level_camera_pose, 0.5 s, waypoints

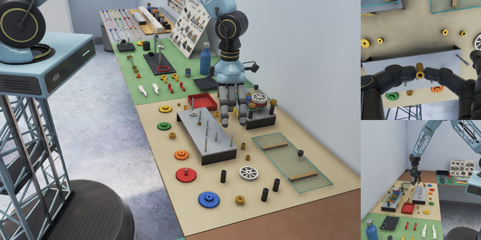R 160 530 899, 1 100 -5, 13 -5 -99, 9, tips 0 -19 157, 30 95 176, 0 14 159, -30 103 173. Base. Camera 666, 0 54 84, 100 0 0
R540632475501600495513495401009t500500500i500500500m500500500r500500500 B500500500

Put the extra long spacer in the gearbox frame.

R531638454500600495509495401000t500504498m500493497r500498501
